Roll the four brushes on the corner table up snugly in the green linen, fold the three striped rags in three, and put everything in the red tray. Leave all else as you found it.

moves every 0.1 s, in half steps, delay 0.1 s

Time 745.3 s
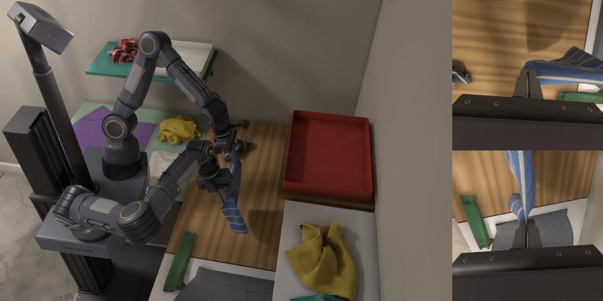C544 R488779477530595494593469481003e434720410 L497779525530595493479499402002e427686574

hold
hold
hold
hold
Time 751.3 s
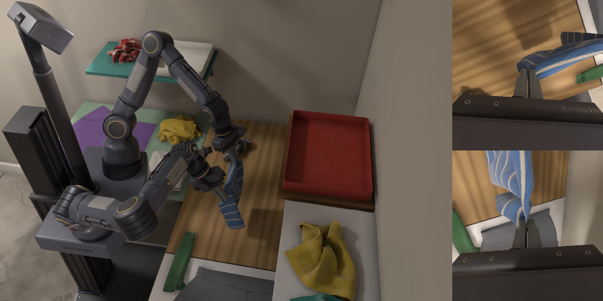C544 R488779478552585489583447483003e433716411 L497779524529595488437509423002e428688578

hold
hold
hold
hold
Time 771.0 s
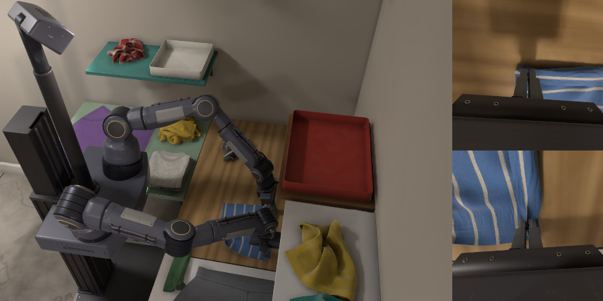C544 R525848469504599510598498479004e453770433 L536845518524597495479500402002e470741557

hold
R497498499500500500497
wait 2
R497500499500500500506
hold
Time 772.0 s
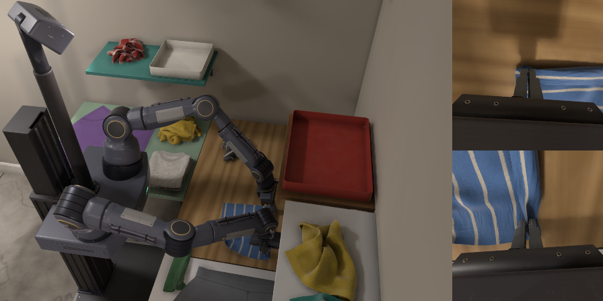C544 R525848469504599510598498479004e453770433 L536845518524597495479500402002e470741557

hold
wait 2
R497500499500500500506
hold
hold
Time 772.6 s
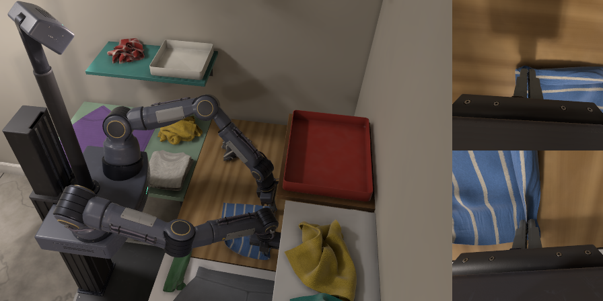C544 R525848469504599510598498480002e453770433 L536845518524597495479500402002e470741557

hold
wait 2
R497490499498500497500 L498492501
R496480498496500493500 L497486502
R495476496495500491500 L497482502
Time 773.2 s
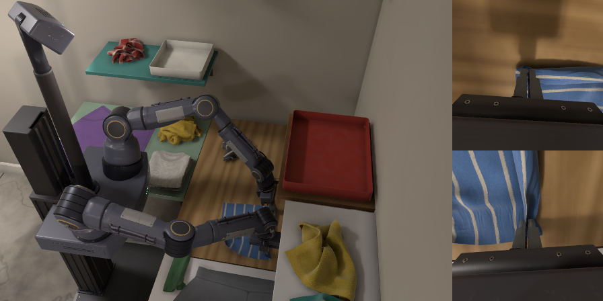C544 R525847469505599509598497480002e453770432 L536844518524597495479500402002e470741557

R497476495496500493500 L496484500
R497476495496500493500 L496486500
R497476495495500491500 L497484502
R497478495495500491500 L498484504
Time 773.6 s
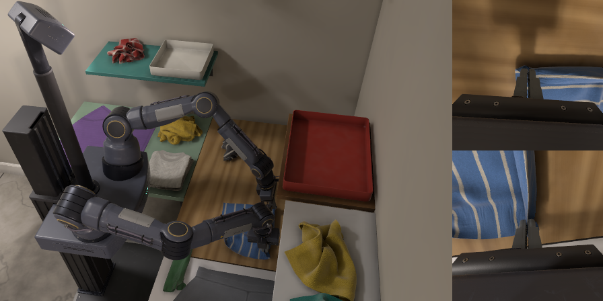C544 R525842468511599506597490480002e452765428 L536841518524597495479500402002e469738557

R497478495496500493500e493492485 L498486504
R497486495 L498492504e500504507
R498494497499502498500
hold
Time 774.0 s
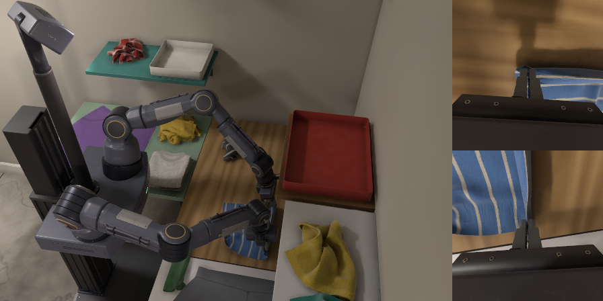C544 R524839468515599504597486480002e451763424 L536839518524597495479500402002e469737558

L499496503
R495496496 L497494502
R486482499496500498500 L486482504501500497500
R476466503495500496500 L474466507500500496500
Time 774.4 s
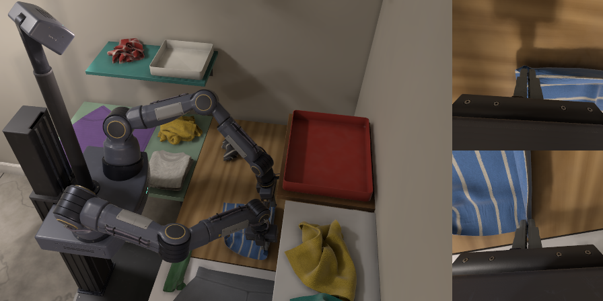C544 R524838468515599504597486480002e451763424 L535838518524597495479500402002e468737559

R466452506494500494500 L466452509500500496500
R463446508492502495500 L461446509500500496500
R461442509492502495500 L459442509500500496500
R461440509492502495500 L459440509500500496500
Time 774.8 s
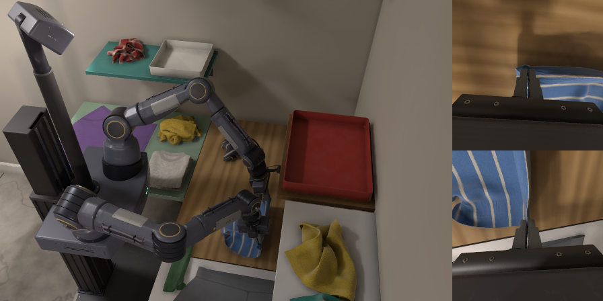C544 R518829470520598499596481480002e449755419 L528829520527596494479500402002e464725562

R461440509494500494500e489456486 L459440509500500496500
R461442509494500494500e487460487 L459442509500500496500
R463442508e488464488 L459442509
R461442509498500497500 L460442508501500497500
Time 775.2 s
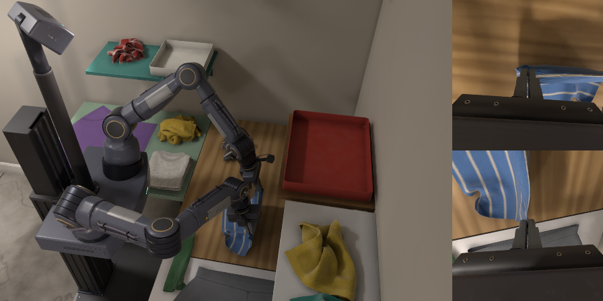C544 R510816472524597495595476480002e447744416 L520816522531595493479500402002e457712564

R460442508 L460442508
R459442506499500498500 L460444508499500498500
R462444507499500498500 L463444508499500498500e461464524
R466448506 L467446508501500497500
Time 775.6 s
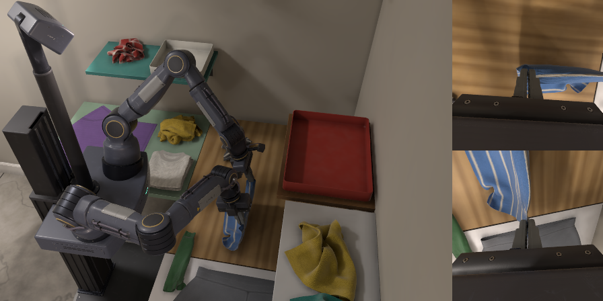C544 R502804473526596495594474480002e443735413 L512804523532594493480500402002e448701568

R471450506499500498500e488476496 L472450508501500497500
R479452504 L476454503
R485458502 L483458503
R488462503 L489460502
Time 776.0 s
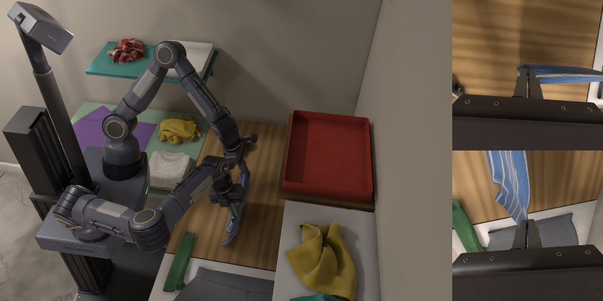C544 R496794474527596494594473480002e440729412 L506794524534594493480500402002e440694571

R489464502 L492464502
R491466501 L492466502
R494468501 L492470502
R494470501e497492499 L494470501
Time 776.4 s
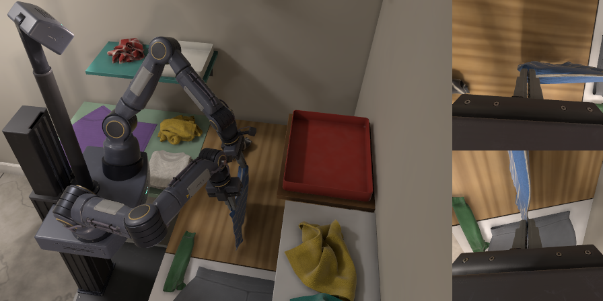C544 R495787475527596494594473481002e438724412 L505786525533594493479500402002e435691573

R494474501 L494474501
R495480499 L494478501
R497488499 L496488500
R497494499 L497494499
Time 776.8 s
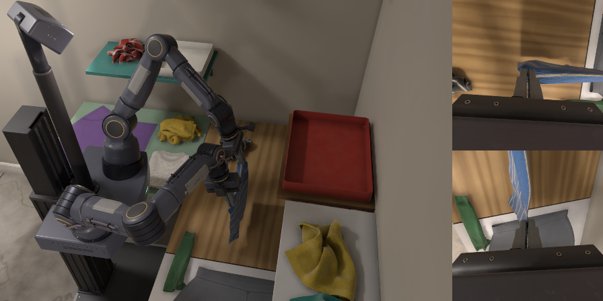C544 R494782475527596494594473481002e437722412 L504782525533594493479500402002e432689574

hold
hold
hold
hold
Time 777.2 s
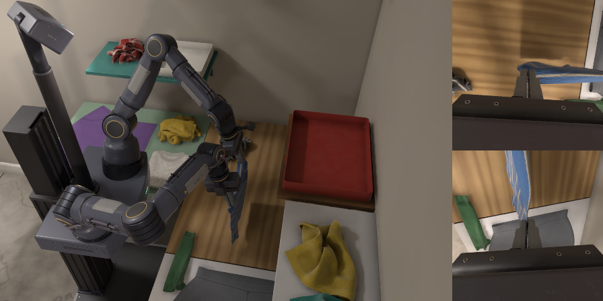C544 R494782475527596494594473481002e437722412 L504781525533594493479500402002e432689574

hold
hold
hold
hold
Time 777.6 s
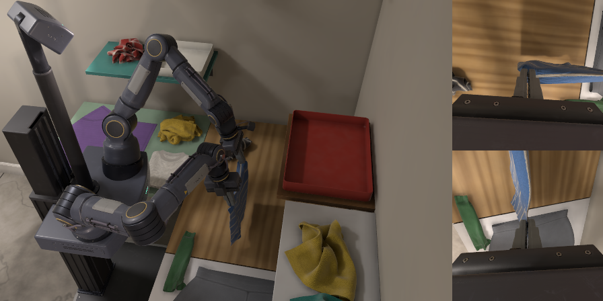C544 R494782475527596494594473481002e437722412 L504781525533594493479500402002e432689574

hold
hold
hold
hold
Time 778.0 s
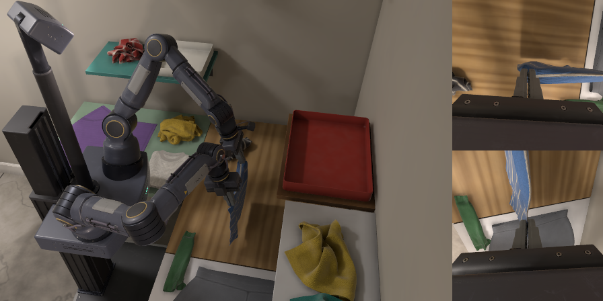C544 R494782475527596494594473481002e437722412 L504781525533594493479500402002e432689574

hold
hold
hold
hold
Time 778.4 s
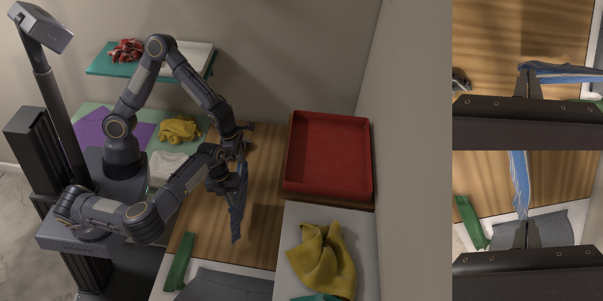C544 R494782475527596494594473481002e437722412 L504781525533594493479500402002e432689574

hold
hold
hold
hold
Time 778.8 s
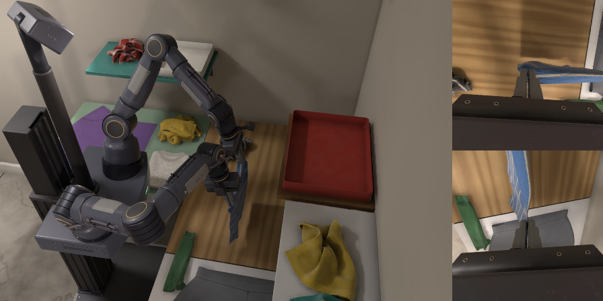C544 R494782475527596494594473481002e437722412 L504781525533594493479500402002e432689574

hold
hold
hold
hold
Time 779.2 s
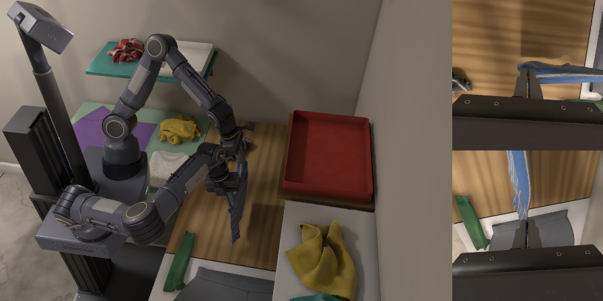C544 R494782475527596494594473481002e437722412 L504781525533594493479500402002e432689574

hold
hold
hold
hold
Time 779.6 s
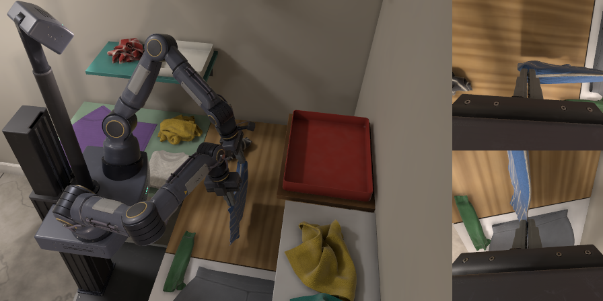C544 R494782475527596494594473481002e437722412 L504781525533594493479500402002e432689574

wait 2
R500504500 L500506500
R502512499 L503512501
R503518498 L504518500
R505520497 L506518499499500498500
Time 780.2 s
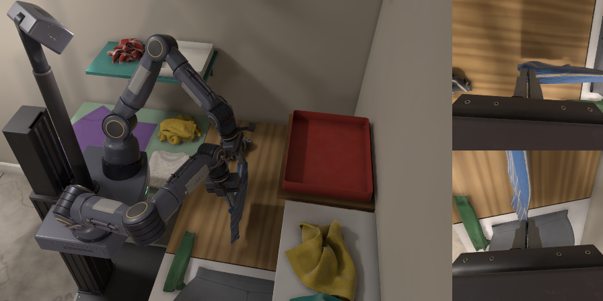C544 R494783475527596494594473481002e437723412 L504783525533594493479500402002e433689574

R510520497499500498500 L508518498
R512520497500500496500 L510520497501500497500
R516520495 L517520497500500496500
R521522492500500496500e510522501 L521520496
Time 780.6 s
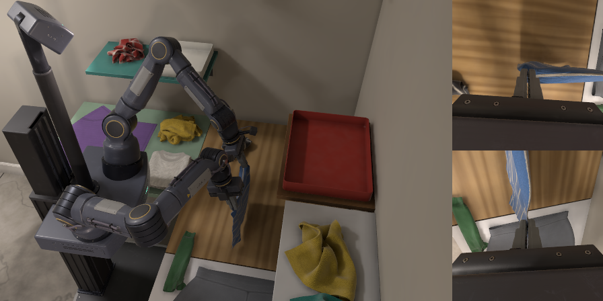C544 R497787475528596494594472481002e438725412 L507787524534594493479500402002e436691572

R526522493 L525522494498500497500
R525524494498500497500 L526524493500500496500
R526524493497500495500 L526526493500500496500
R526528493499500494500 L527528495500500496500
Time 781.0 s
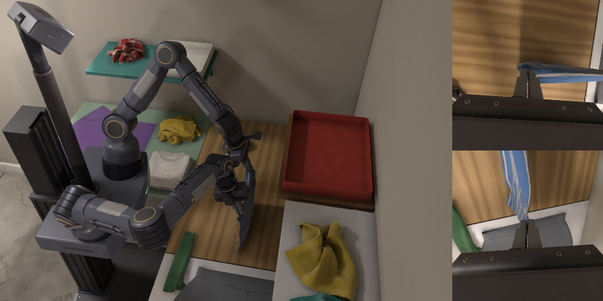C544 R502792473530595494593470481002e440728413 L512792523537593492479500402002e441694570

R531530493 L531530493500500496500
R533530492500500496500 L531530493500500496500
R534532491499500494500e514530508 L534532494499500494500e532532490
R533532492499500494500 L535532493499500494500
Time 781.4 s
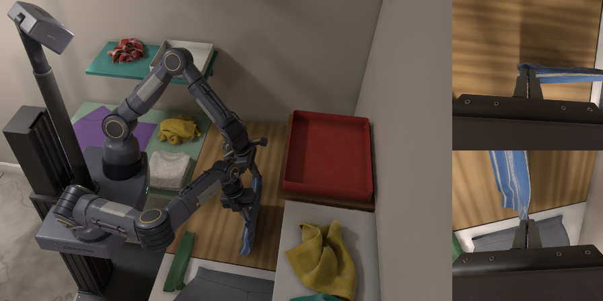C544 R509799472532594493592467481002e443732414 L519799522539592492479500402002e447699567

R533532492499500494500 L534532494499500494500
R535532493499500494500 L534530491
R533530492 L533530492500500496500
R533530492500500496500 L534530494500500496500
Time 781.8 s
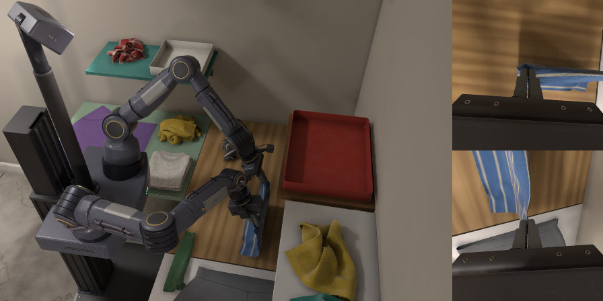C544 R517806470536593492591463481002e445738416 L527806520542590491479500402002e453706565

R533530492 L534530494500500496500
R533530492500500496500e512530512 L531530493500500496500
R533528492497500495500e514534515 L531528493500500496500
R533528492 L533528492500500496500
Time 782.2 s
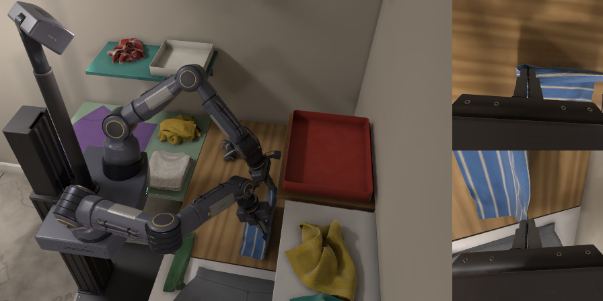C544 R524813469538592492590461481002e448743418 L534813518545589491479500402002e458713561

R531528493500500496500 L532528495500500496500
R531528493 L529528494
R529524494500500496500 L529524494498500497500
R526524493 L529524494
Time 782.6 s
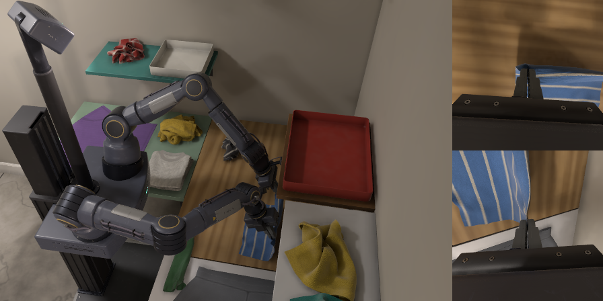C544 R531820467541591492589458482002e450749421 L541820517547588490479500402002e463720559

R525524492 L526524493
R526524493 L525524494
R526522493499500498500 L525522494501500497500
R523522495 L523520495
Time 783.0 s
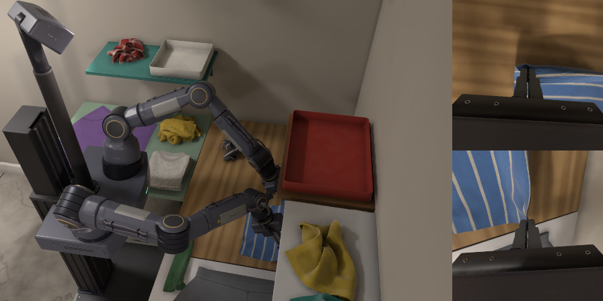C544 R537825466541591491589458482002e452754425 L548825516548587489479500402002e466728557

R520518495 L520518495
R517514494501500497500 L517516497
R508508498 L509508499
R501502497499502498500
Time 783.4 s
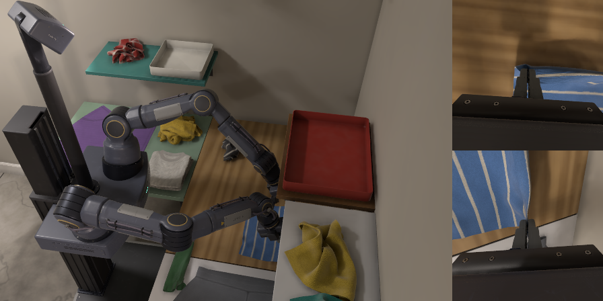C544 R543830465542590491588457482002e453757429 L553830515548587490479500402002e468735555

hold
hold
R497498499
R496498500
R489504502499500503500 L489504502
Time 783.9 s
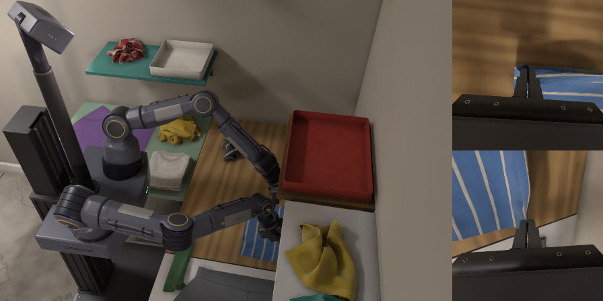C544 R543830465543590491588456481002e453758430 L553830515549587490479500402002e469735555

R480508502501500506500 L480510502501500502500
R474514504503500510500e501516497 L473514505500500504500
R473514505502500511500 L471514506500500504500
R471518506501500509500 L472516508500500504500
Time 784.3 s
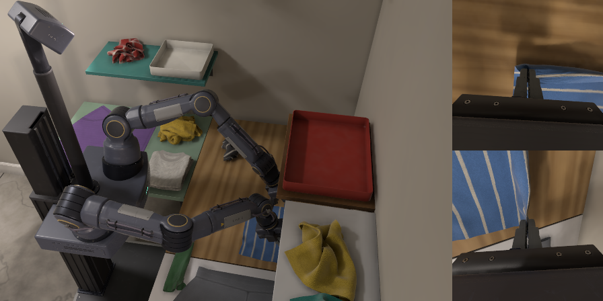C544 R540832465539592492590460481002e453759429 L550832515547587490479500402002e468735555

R474516504502500508500 L475516506503500505500
R476518503503500510500 L474518504503500505500
R479518504502500511500 L476518503500500504500
R481518504501500509500 L480518505500500504500
